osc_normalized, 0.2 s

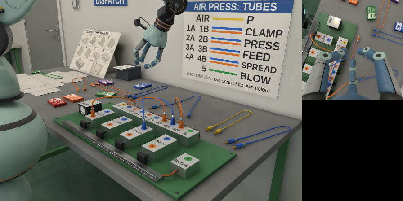R 429 -199 206, -5 51 -86, 92 -30 -24, 27, tips 0 -21 147, 19 11 147, -18 11 147. Base. Camera -382 -778 406, 78 52 -34, 55 -83 0

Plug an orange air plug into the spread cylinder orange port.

[0.044, 0.108, -0.022, 0.016, 0.108, -0.185, 0.63, 0.000, 0.000, 0.000, 0.000, 0.000, 0.000, 0.000, 0.000, 0.000, 0.000, 0.000, 0.000]
